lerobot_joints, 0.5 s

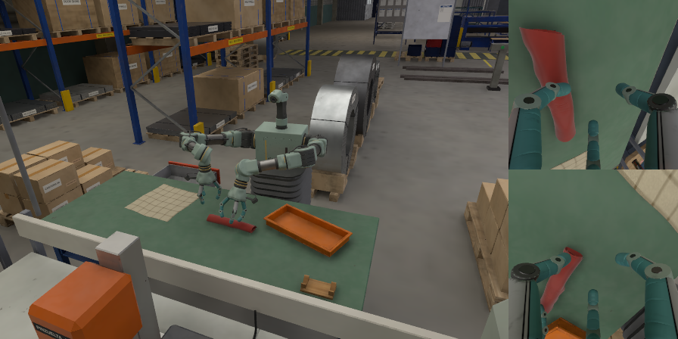R joints 105 41 -95 92 -118 117 18, 527 -241 951, 0 0 -100, -99 11 0, 75, tips 0 -46 147, 39 23 147, -40 23 147. L joints 104 4 -103 75 -115 75 76, 632 -71 926, 41 -17 -89, 85 42 31, 76, tips 0 46 146, 40 -23 146, -40 -23 146. Torso joints 264. Base. Camera 1850 511 1814, -84 -32 -43, -34 94 -3
{"right_j1.pos": 104.8, "right_j2.pos": 41.2, "right_j3.pos": -94.6, "right_j4.pos": 92.1, "right_j5.pos": -117.8, "right_j6.pos": 116.6, "right_j7.pos": 18.2, "right_grip.pos": 53, "right_thumb_x.pos": 0.0, "right_thumb_y.pos": -45.8, "right_thumb_z.pos": 146.8, "right_index_x.pos": 39.2, "right_index_y.pos": 22.8, "right_index_z.pos": 146.5, "right_middle_x.pos": -39.9, "right_middle_y.pos": 22.8, "right_middle_z.pos": 147.1, "left_j1.pos": 103.9, "left_j2.pos": 4.4, "left_j3.pos": -103.4, "left_j4.pos": 74.9, "left_j5.pos": -115.3, "left_j6.pos": 75.4, "left_j7.pos": 76.0, "left_grip.pos": 54, "left_thumb_x.pos": 0.0, "left_thumb_y.pos": 46.1, "left_thumb_z.pos": 146.4, "left_index_x.pos": 40.1, "left_index_y.pos": -22.7, "left_index_z.pos": 146.3, "left_middle_x.pos": -39.9, "left_middle_y.pos": -22.9, "left_middle_z.pos": 146.4, "t1.pos": 264.4, "forward.pos": 0.0, "left.pos": 0.0, "turn_left.pos": 0.0}

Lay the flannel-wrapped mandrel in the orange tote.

{"right_j1.pos": 102.5, "right_j2.pos": 34.0, "right_j3.pos": -94.0, "right_j4.pos": 85.4, "right_j5.pos": -118.4, "right_j6.pos": 115.1, "right_j7.pos": 21.1, "right_grip.pos": 53, "right_thumb_x.pos": 0.0, "right_thumb_y.pos": -46.0, "right_thumb_z.pos": 146.8, "right_index_x.pos": 39.5, "right_index_y.pos": 23.0, "right_index_z.pos": 146.6, "right_middle_x.pos": -40.3, "right_middle_y.pos": 22.9, "right_middle_z.pos": 147.1, "left_j1.pos": 106.0, "left_j2.pos": 2.9, "left_j3.pos": -105.4, "left_j4.pos": 64.1, "left_j5.pos": -100.4, "left_j6.pos": 87.8, "left_j7.pos": 38.1, "left_grip.pos": 54, "left_thumb_x.pos": 0.0, "left_thumb_y.pos": 46.5, "left_thumb_z.pos": 146.3, "left_index_x.pos": 40.3, "left_index_y.pos": -22.7, "left_index_z.pos": 146.3, "left_middle_x.pos": -39.9, "left_middle_y.pos": -23.5, "left_middle_z.pos": 146.3, "t1.pos": 264.4, "forward.pos": 0.2, "left.pos": -0.2, "turn_left.pos": 0.0}
